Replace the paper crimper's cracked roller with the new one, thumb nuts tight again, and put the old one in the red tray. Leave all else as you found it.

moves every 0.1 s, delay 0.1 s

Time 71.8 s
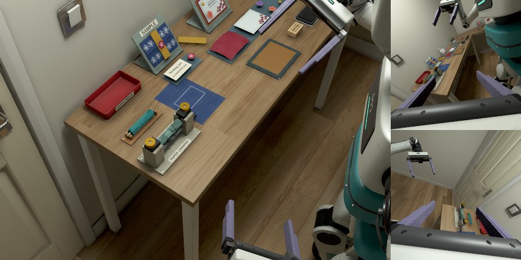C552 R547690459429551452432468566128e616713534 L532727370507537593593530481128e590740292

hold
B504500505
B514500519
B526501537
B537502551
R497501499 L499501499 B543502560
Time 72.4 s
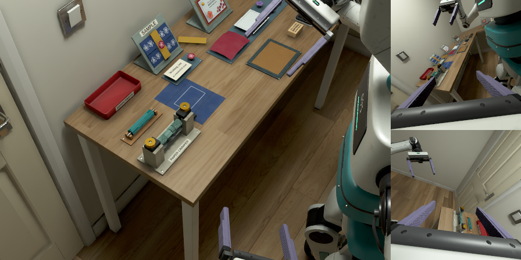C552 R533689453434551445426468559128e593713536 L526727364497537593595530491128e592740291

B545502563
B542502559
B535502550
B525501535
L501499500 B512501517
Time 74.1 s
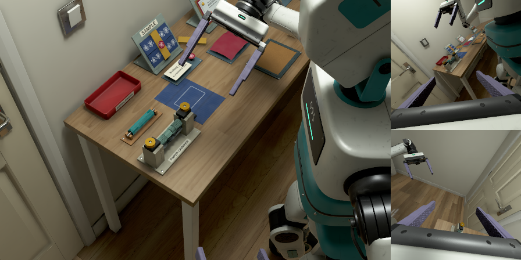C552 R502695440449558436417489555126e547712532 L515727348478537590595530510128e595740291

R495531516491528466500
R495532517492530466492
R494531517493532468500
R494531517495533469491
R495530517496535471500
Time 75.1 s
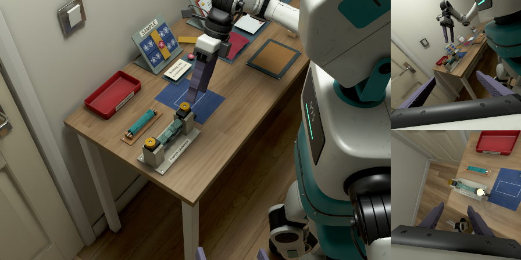C552 R495731460477593471559537572073e546708532 L515727348478537590595530510128e595740291

R494533521503541481500e496495499
R494529521505542483492e493494498
R494524519506542485500e489490496
R494520518508542487494e487491494
R495516515508538490500e488488495
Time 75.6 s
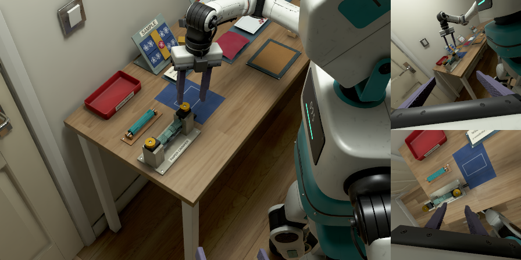C552 R492746470493599490599509514050e541704530 L515727348478537590595530510128e595740291

R497511512507531493500e490487496
R499505507504517496500
R500501502502505499500
hold
hold
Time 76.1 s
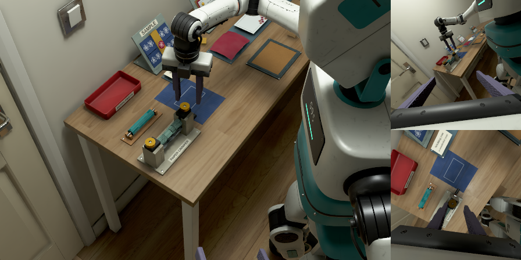C552 R491750474500600501597500478050e538701529 L515727348478537590595530510128e595740291

R498505500499500500497
R495511501
R494517502500500500500
R493521502500500500495
R495519501
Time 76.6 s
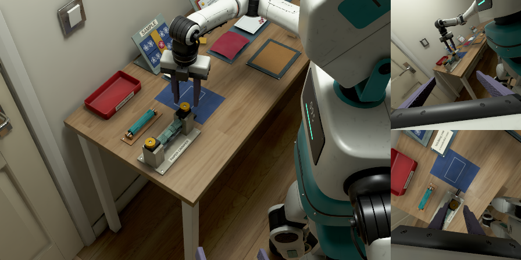C552 R489755474501600500597499478043e538704529 L515727348478537590595530510128e595740291

R499514500
R500507499
R500502500
hold
R500500500500500500465
hold
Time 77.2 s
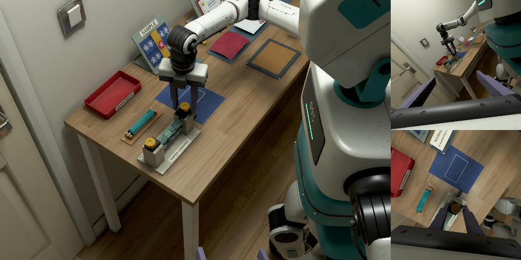C552 R488760474500600500597499478043e539705529 L515727348478537590595530510128e595740291

hold
hold
hold
hold
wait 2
R500499500500475500500
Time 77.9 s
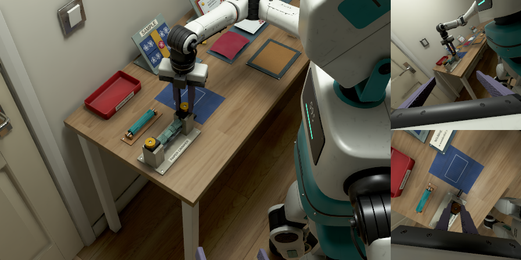C552 R488760474500600500597500478026e539705529 L515727348478537590595530510128e595740291

R500499500500450500500
R500499500500441500500
R500498500500441500500
R500498500500441500500
R500497500500441500500
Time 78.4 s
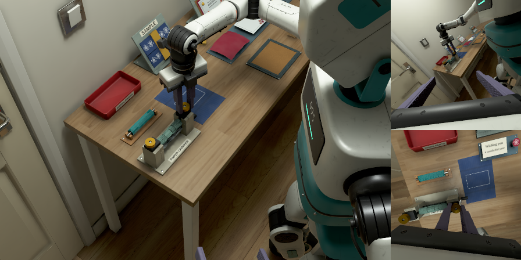C552 R488760475500600500560500580026e539704529 L515727348478537590595530510128e595740291

R500497500500441500500
R500497500499441500500e500493501
R499497500499441500500
R499497500500441500500
R499497500500441500500
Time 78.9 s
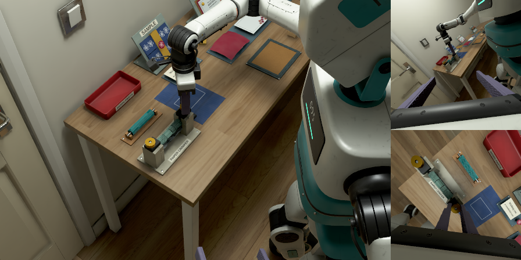C552 R488760475500600500464500593026e539702529 L515727348478537590595530510128e595740291

R500497499499441500500
R500497499500441500500
R500497499500441499500
R500497499500441499500
R500497499500441499500
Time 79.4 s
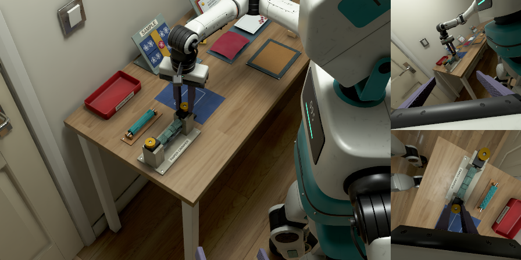C552 R488760475500600500400500497026e539701530 L515727348478537590595530510128e595740291

R500497499500441499500
R500497499500441499500
R500497499500441499500e498494500
R500497499500441499500
R501497499500441499500
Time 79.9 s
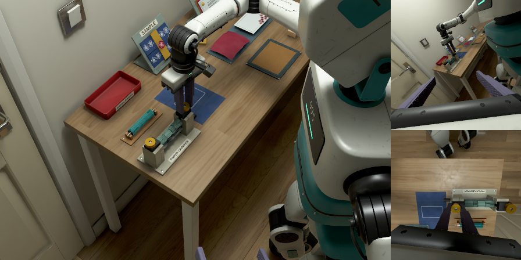C552 R488760475500600500450500414026e539699530 L515727348478537590595530510128e595740291

R501497499500441499500
R501497499500441499500
R501497500500445499500
R501497500500466500500
hold
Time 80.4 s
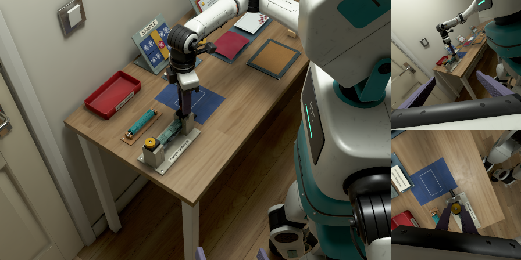C552 R488760475500600500542500409026e539699530 L515727348478537590595530510128e595740291

R501497500500498500500
hold
hold
R501497500500501500512
R501497500500505500500
R501497500500525500500
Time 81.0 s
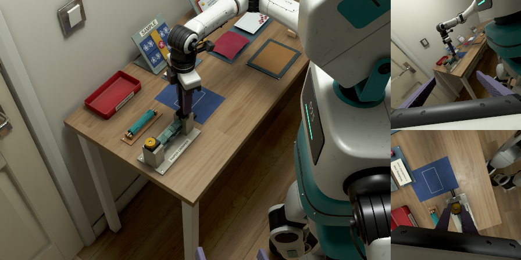C552 R488760475500600500542500409026e539699530 L515727348478537590595530510128e595740291

R501497500500547500500
R501498500500557500500
R501501500500559499500e499500499
R500502500500559499500
R500501500500559500500
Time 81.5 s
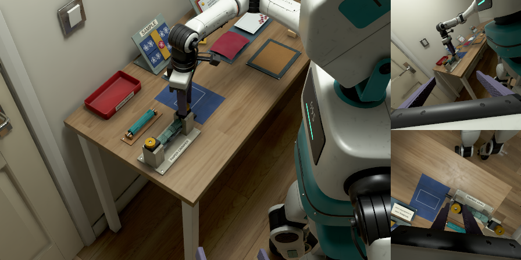C552 R488760475500600500453500412038e539699530 L515727348478537590595530510128e595740291

R500501500500559500500
R500501500500559500500
R500501500500559500500
R500500500500559500500
R500500500500559500500e500500500
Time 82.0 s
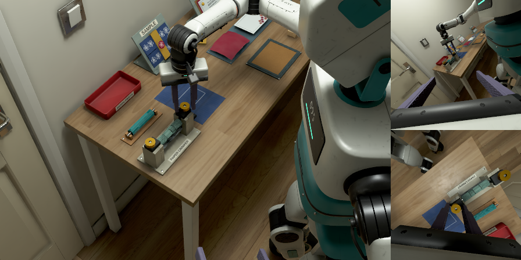C552 R488760475500600500400500504038e539701530 L515727348478537590595530510128e595740291

R500500500500559500500
R500500500500559500500
R500500500501559500500
R500500500501558500500
R500500500500558500500
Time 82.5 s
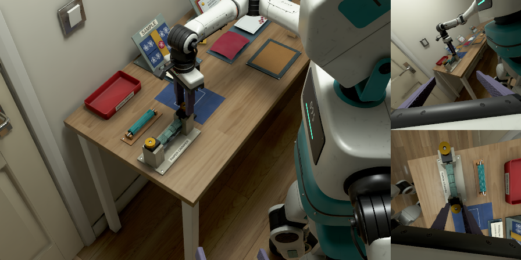C552 R488760475500600500470500595038e538702529 L515727348478537590595530510128e595740291

R500500500500559500500
R500500500500559500500e500500500
R500500500500559500500
R500500500501557500470
R500500500501546500500
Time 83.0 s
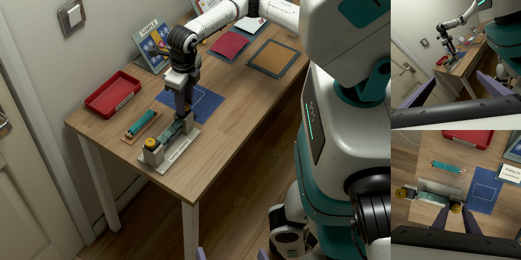C552 R488760475500600500565500576038e539703529 L515727348478537590595530510128e595740291

R500500500500533500500
R500500500500518500500
R500500500500502500500
R500499500500476500500
R500499500500454500500
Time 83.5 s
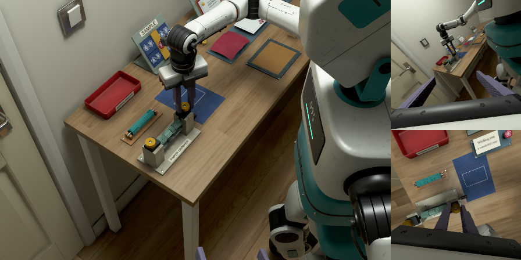C552 R488760475501600500582499557028e538704529 L515727348478537590595530510128e595740291

R500499500499445500500
R500498500499443500500
R500498500500443500500
R500497500499443500500e500492502
R500497500499443500500
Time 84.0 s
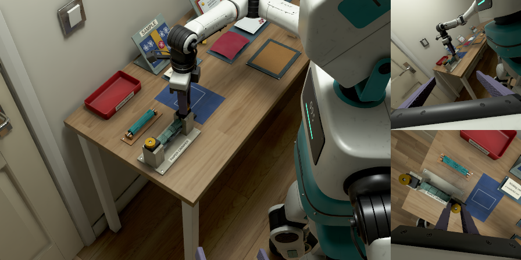C552 R488760475500600500500500600028e538702529 L515727348478537590595530510128e595740291

R500497500499443500500
R500497499499443500500
R500497499500443500500
R500497499499443500500
R500497499499443500500
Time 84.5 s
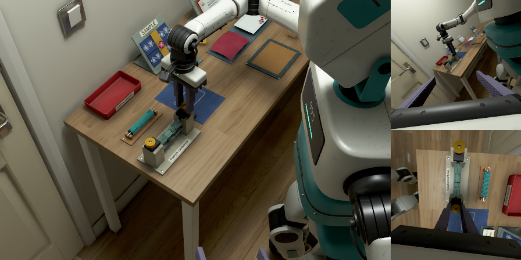C552 R488760475500600500407500537028e539701530 L515727348478537590595530510128e595740291

R500497499500443500500
R500497499500443500500
R500497499500443500500
R500497499500443500500
R500497499500443500500
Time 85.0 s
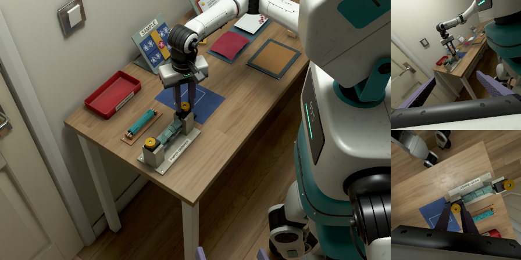C552 R488760475500600500417500444028e539700530 L515727348478537590595530510128e595740291

R500497499500443499500e499493501
R500497500500443499500
R500497500500443500500
R500497500500443500500
R500497500500447500500
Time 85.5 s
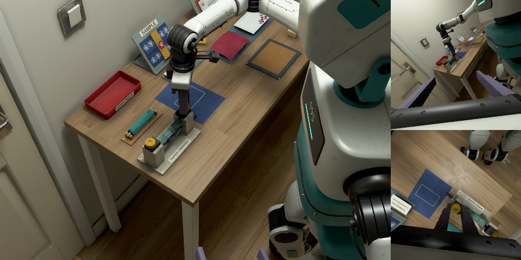C552 R488760475500600500521500402028e538698530 L515727348478537590595530510128e595740291

R500497500500467500500
R500497500500488500500
hold
hold
R500497500500501500510
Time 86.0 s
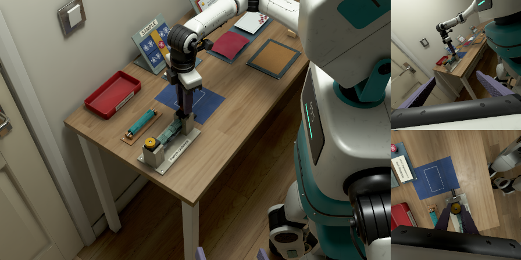C552 R488760475500600500549500413028e538698530 L515727348478537590595530510128e595740291

R500497500500505500500
R500497500500525500500
R500498500500546500500
R500498500500555500500
R502502500500556500500
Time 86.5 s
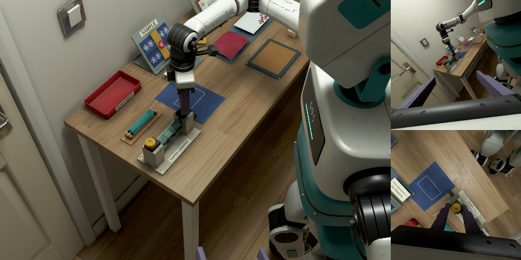C552 R488759475500600500482500402038e538699530 L515727348478537590595530510128e595740291

R501502500500557500500
R500501500500557500500
R500501499500557500500e499500499
R501502500500557500500
R501501500500557500500
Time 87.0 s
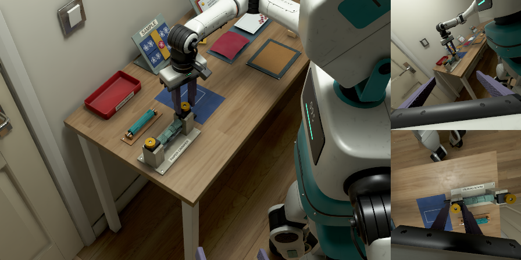C552 R488760475500600500405500470038e539700530 L515727348478537590595530510128e595740291

R500500500500557500500
R500500500500557500500
R500500500500557500500
R500500500500557500500
R500500500500557500500
